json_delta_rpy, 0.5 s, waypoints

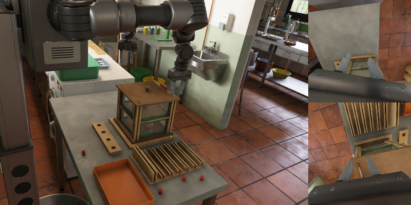R 590 -163 280, 0 1 -100, -100 8 0, 40. L 536 253 306, 0 0 -100, 91 -41 0, 50. Base. Camera -183 -975 762, 56 70 -45, 81 -57 12

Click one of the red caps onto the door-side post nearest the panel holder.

{"right": {"position": {"x": -31.4, "y": -174.9, "z": -111.1}, "rotation": {"roll": -0.2, "pitch": 0.1, "yaw": -0.8}}, "left": {"position": {"x": -0.2, "y": 1.1, "z": -0.3}}, "base": {"forward": -0.1, "left": 0.0, "turn_left": 0.0}}
